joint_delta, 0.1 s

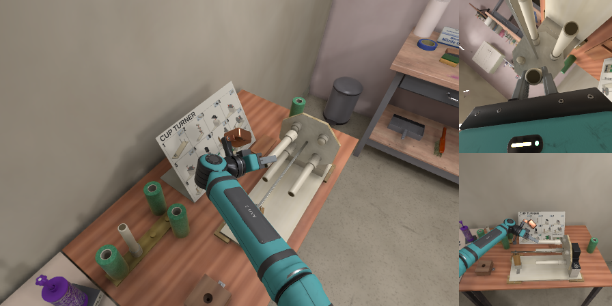R joints 44 9 91 -72 85 45, 417 -634 246, -63 -70 -33, 61 -19 -77, 26. Base. Camera 373 -38 948, 19 -63 -76, -95 -31 2

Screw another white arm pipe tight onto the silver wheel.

R499498501499501499475 B500500500
